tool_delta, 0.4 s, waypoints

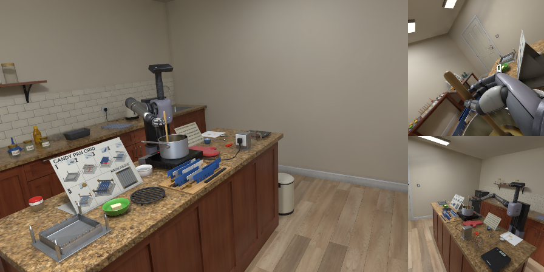R -288 361 1795, 91 5 -42, -42 4 -91, 10, tips 13 25 105, 21 47 105, 4 47 106, -9 37 46. Base. Camera 657, -2 26 97, 100 8 0

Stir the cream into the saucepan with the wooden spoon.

R498444489500500500490t501527489i496486494m501486491r500500500 B500500500
